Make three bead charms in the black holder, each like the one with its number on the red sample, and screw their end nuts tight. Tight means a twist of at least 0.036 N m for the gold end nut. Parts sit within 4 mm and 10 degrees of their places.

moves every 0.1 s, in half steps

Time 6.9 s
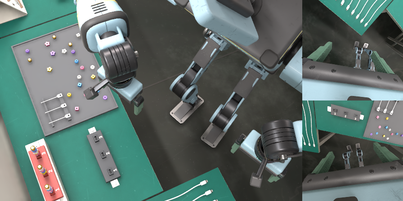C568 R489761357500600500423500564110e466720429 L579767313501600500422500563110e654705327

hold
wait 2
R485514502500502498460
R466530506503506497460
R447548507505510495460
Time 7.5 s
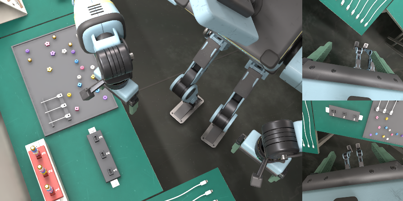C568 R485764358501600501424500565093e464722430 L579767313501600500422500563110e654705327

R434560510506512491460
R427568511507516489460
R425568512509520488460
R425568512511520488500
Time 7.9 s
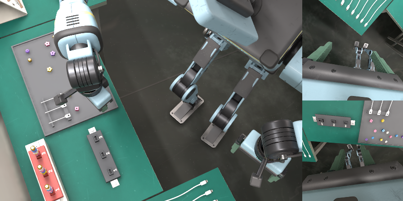C568 R470779360510599506433502574036e458732433 L579767313501600500422500563110e654705327

R425570510512522486500e490536500
R427570511510522486500e491538494
R429570511509520488500
R431574512509520488500
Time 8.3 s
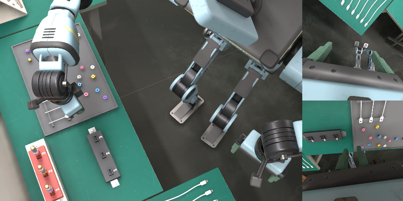C568 R454794363522597512446502584025e456741432 L579767313501600500422500563110e654705327

R434578510509518490500
R442580508508514492500
R455578505506512493500
R470566503
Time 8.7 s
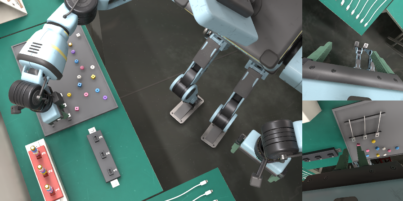C568 R442809365530594515455500589025e458753426 L579767313501600500422500563110e654705327

R481548502
R492524500
hold
hold
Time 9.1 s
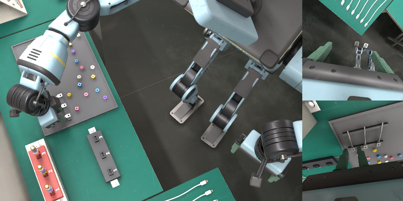C568 R439818365531594515457500590025e459757424 L579767313501600500422500563110e654705327

hold
R495512497
R493526496
R495530497
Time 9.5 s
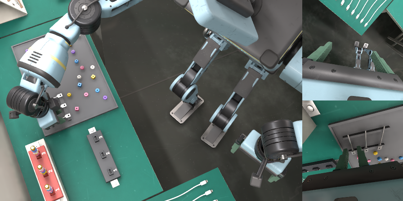C568 R438821365531594515457500590025e460759422 L579767313501600500422500563110e654705327

R497526497500500500491
R500518500
R500508500
hold
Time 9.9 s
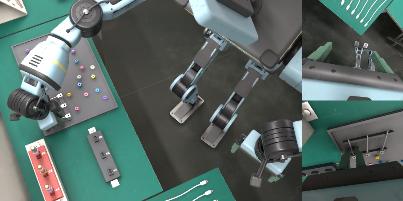C568 R437825365531594515457500590016e461761421 L579767313501600500422500563110e654705327

hold
R500502500500500500485
hold
hold
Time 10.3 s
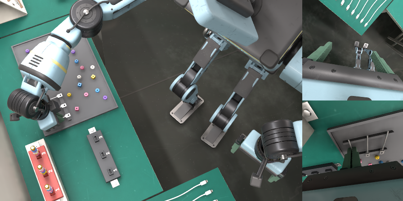C568 R437825365531594515457500590002e461761421 L579767313501600500422500563110e654705327

hold
R502496500
R504480501500500502500
R506460499499500506500
R514448493492502517500
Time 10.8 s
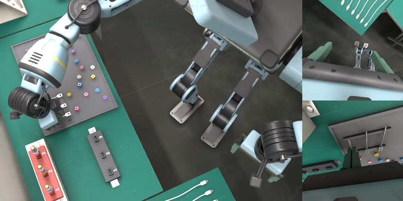C568 R438822365530594514457500590001e459758424 L579767313501600500422500563110e654705327

R525446483487500526500e474442553
R533456475485500529500e484442539
R535472467484500531500e493458521
R531486464486500532500
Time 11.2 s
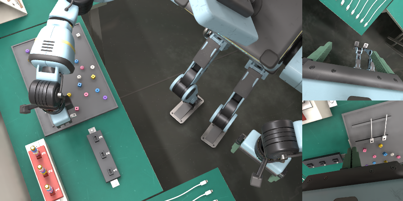C568 R445811360507600503457500590001e455747432 L579767313501600500422500563110e654705327

R529494464486500532500
R529496464484500531500
R529498464484500531500
R527498465484500531500
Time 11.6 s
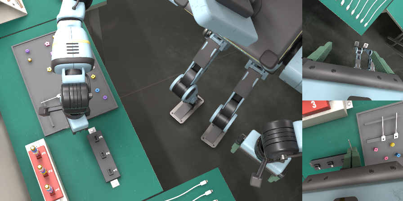C568 R451810352483598492457500590001e457742431 L579767313501600500422500563110e654705327

R527496467484500531500
R527498467484500531500
R527498467484498531500
R527496467486498532500
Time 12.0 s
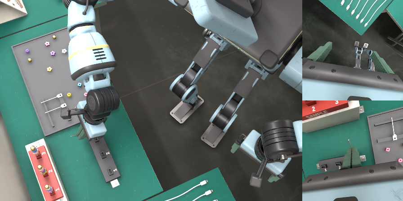C568 R457810344460590481457500590001e460739426 L579767313501600500422500563110e654705327

R527494467486500532500
R527496467484500531500
R529496468484500531500
R531496466484500531500
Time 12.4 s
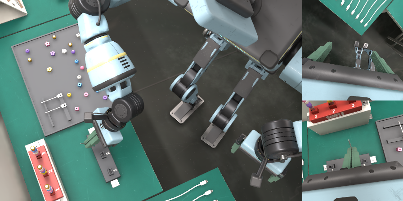C568 R463809337440575471457500590001e466737417 L579767313501600500422500563110e654705327

R531498464486500532500e546500447
R533498465486500532500
R536498462484500533500
R541504461484500531500
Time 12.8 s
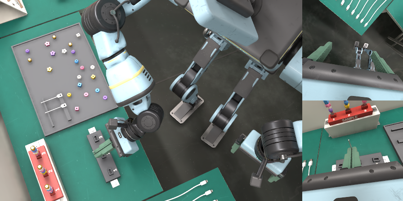C568 R470808329424554464457500590001e477739405 L579767313501600500422501563110e654705327

R544504457485500529500
R540504463487500526500
R534504471491500518500
R520502484496500509500
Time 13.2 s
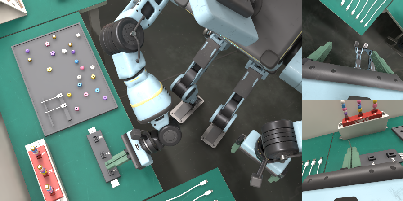C568 R479809321416535460457500590001e490746395 L579767313501600500422500563110e654705327

hold
hold
hold
hold
hold
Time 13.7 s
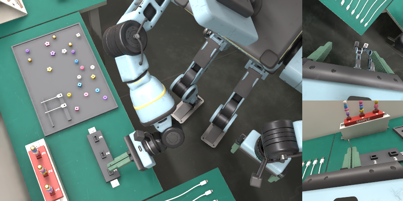C568 R479809320415534459457500590001e491746394 L579767313501600500422500563110e654705327

R497508497
R493516496502502500500
R495516497
R499512498
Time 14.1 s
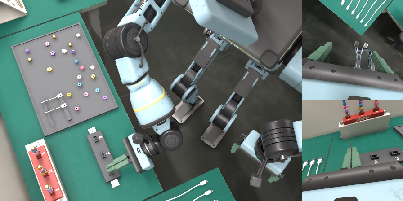C568 R478812319415534461458499591001e491748394 L579767313501600500422500563110e654705327

R502512500
R502512500
R500506500
hold
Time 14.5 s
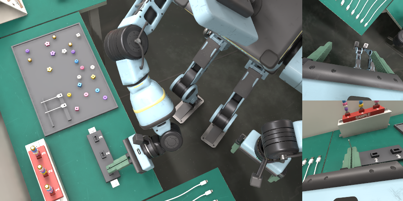C568 R478814320415534460458499591001e492750393 L579767313501600500422500563110e654705327

hold
R498504500
R498508500
R500508500
R500506500500500500511
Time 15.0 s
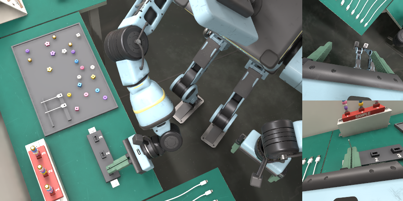C568 R478815319415534460458499591001e492751393 L579767313501600500422500563110e654705327

hold
hold
hold
R501498502
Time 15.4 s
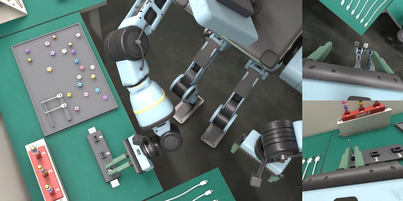C568 R478815320415534460458499591012e492751393 L579767313501600500422500563110e654705327

R512488511
R519476523500500498512
R503462540505500489500
R477454552512502478500
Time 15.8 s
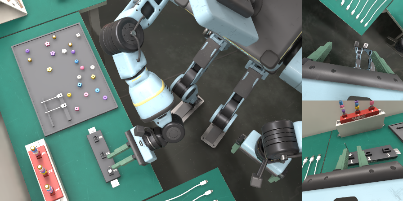C568 R480809326417540461458499591024e488745396 L579767313500600500422500563110e654705327

R460462554513502470500
R457480551516500467500
R456494545516500467500
R457502539516500467500
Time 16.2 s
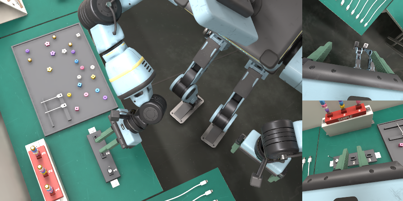C568 R470805337430563468458499591024e473736410 L579767313500600500422500563110e654705327

R460506537516500467500
R462508536514500466500
R463506534515502465500
R463506534517502465500
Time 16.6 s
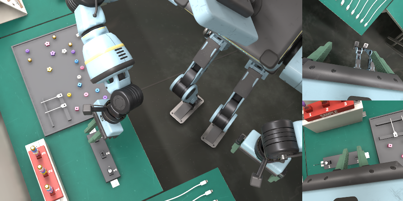C568 R462806345449583477458500591024e463735423 L579767313501600500422500563110e654705327

R465506535516500467500
R467506535516500467500
R467504535516500467500
R467504535514500466500
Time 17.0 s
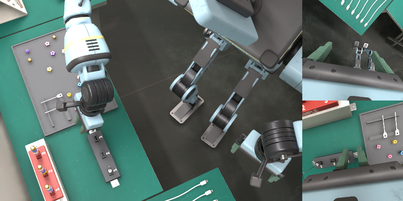C568 R455808353472595487457499590024e457738432 L579767313501600500422500563110e654705327

R467504535516500467500
R467502535516500467500
R466502537516500467500
R464502538516500467500
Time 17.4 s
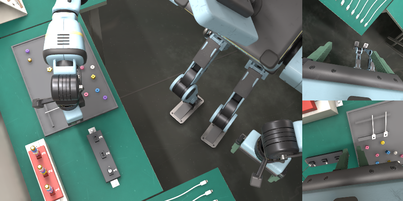C568 R447808361497600499457499590024e454742437 L579767313501600500422500563110e654705327

R459502541516500467500
R458506543516500467500
R458522543516500467500
R461538542514500468500
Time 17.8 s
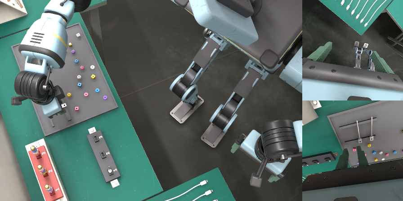C568 R438811370523597511457500590024e453749436 L579767313501600500422500563110e654705327

R469544534510500478500
R480538522507500489500
R491522510
hold
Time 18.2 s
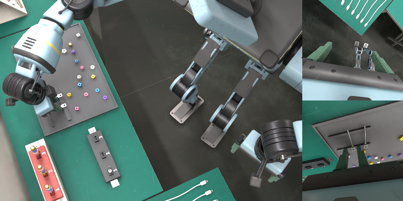C568 R435818374531594515457500590024e454755433 L579767313501600500422500563110e654705327

hold
R494514499
R490526498
R495530497
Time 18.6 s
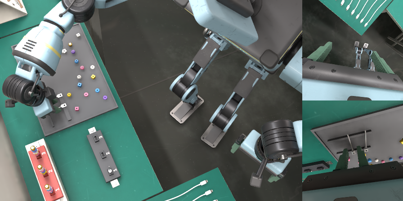C568 R433821374531594515457500590024e455757432 L579767313501600500422500563110e654705327

R497526497500500500491
R498518500
R500510500
hold
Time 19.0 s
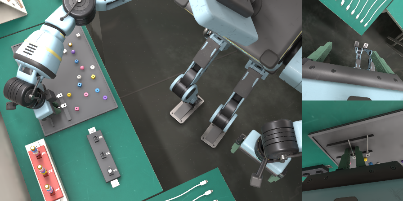C568 R433825374531594515457500590015e455759430 L579767313501600500422500563110e654705327

hold
R500500500500500500485
hold
hold
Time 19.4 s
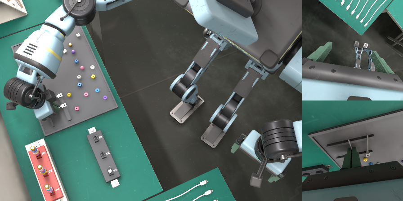C568 R433825374531594515457500590001e455759430 L579767313501600500422500563110e654705327

hold
R500496500
R504478501499500504500e493476511
R508456500496500507500
R514444495491500518500
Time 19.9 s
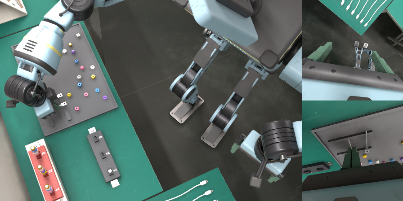C568 R434822374529595514457499590001e454755433 L579767313501600500422500563110e654705327

R522446485487500530500
R531458475484500533500
R533472467484500533500
R531484464484500533500
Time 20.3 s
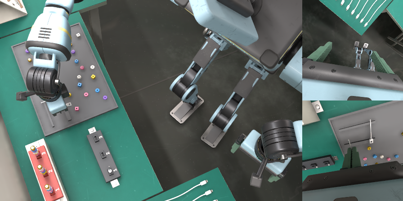C568 R440811369504600503457499590001e452745442 L579767313501600500422500563110e654705327

R531492464484500533500
R529498466484498533500
R527496465484498533500
R527498465484500533500
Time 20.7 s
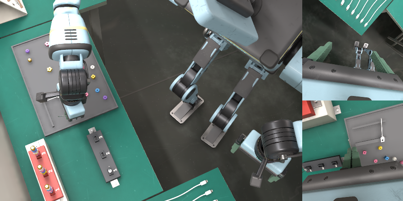C568 R446810361478597490457499590001e453741441 L579767313501600500422500563110e654705327

R527496465483500535500e514476475
R527496467483500535500
R527496467484500533500
R529498468484500533500
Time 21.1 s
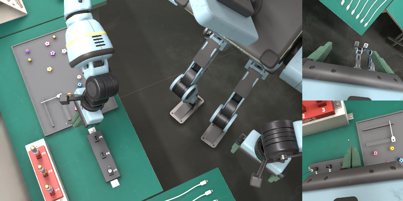C568 R452809354454586479457500590001e456737435 L579767313501600500422500563110e654704327

R529496468483500535500
R529494468483500535500
R531496466484500533500
R533498465486500534500
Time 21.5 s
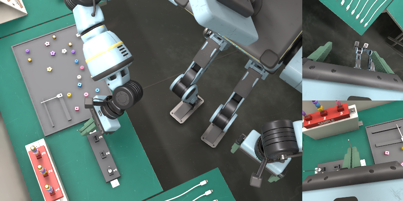C568 R458808347436570470457500590001e462737424 L579767313501600500422500563110e654704327

R534500463485500535500
R539500460483500535500
R543504459484500533500
R542504463487500528500
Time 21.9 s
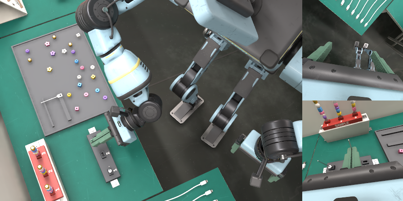C568 R467808337419544462457500590001e472742409 L579767313501600500422501563110e654704327

R536506470491500520500
R521504482495500511500
hold
hold
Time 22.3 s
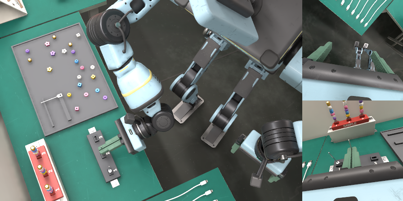C568 R472809333415534460458499591001e479745402 L579767313501600500422500563110e654704327

hold
R500510500
R500518500500502500500
R502518500
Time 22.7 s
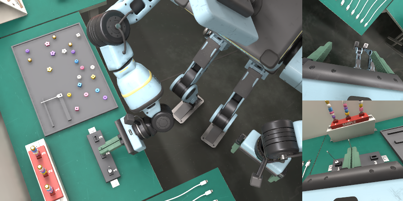C568 R472811333415534461458499591001e479747402 L579767313501600500422500563110e654705327

R500512500
R500512500
R500512500
hold
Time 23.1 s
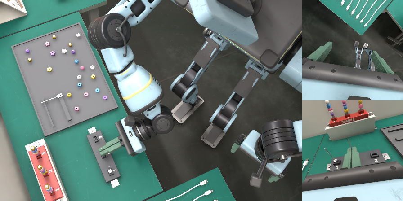C568 R472813333414534461458499591001e480748401 L579767313501600500422500563110e654705327

hold
hold
R500504500
R500510500
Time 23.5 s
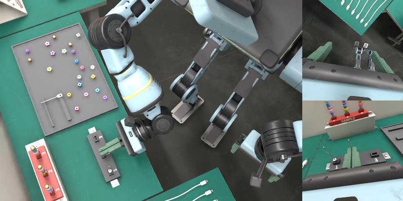C568 R472814333414534461458499591001e480749401 L579767313501600500422500563110e654705327

hold
R500504500500500500511
hold
hold
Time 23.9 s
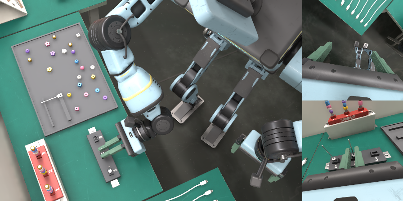C568 R472815333414534461458499591012e480750401 L579767313501600500422500563110e654705327

hold
R501498502
R512488511
R519476523500500498512
R503462538505500489500
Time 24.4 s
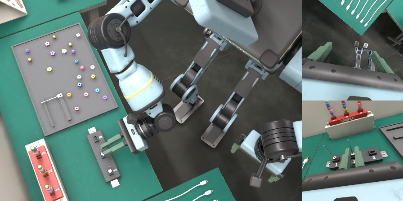C568 R474813336415535461458499591016e479747402 L579767313501600500422500563110e654705327

R477456550512500478500
R463464551513502470500
R459480548514502466500
R461492542516500467500
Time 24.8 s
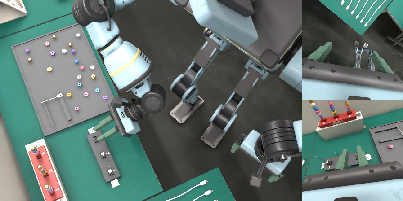C568 R468805347424555466458500591024e467737416 L579767313501600500422500563110e654705327

R460500536516500467500
R461506534514500466500
R463508532514500466500
R464506530516500467500
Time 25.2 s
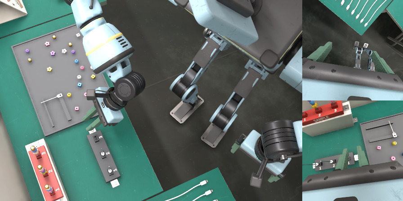C568 R460806354441576473458500591024e458736431 L579767313501600500422500563110e654705327

R466504531517500465500
R468506531517500465500
R468506531514500466500e484506541
R468504531514500466500e488506534
